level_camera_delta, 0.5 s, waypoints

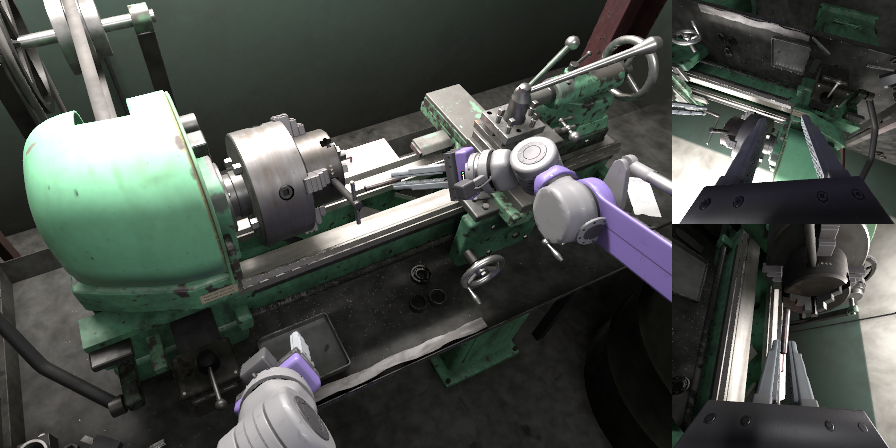R 127 662 616, -80 50 34, -23 -77 60, 9. L -61 596 252, -10 77 64, -76 35 -54, 50. Camera 992, 1 79 61, 100 -2 0

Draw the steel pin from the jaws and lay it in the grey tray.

R477592419460509496491 L500500501
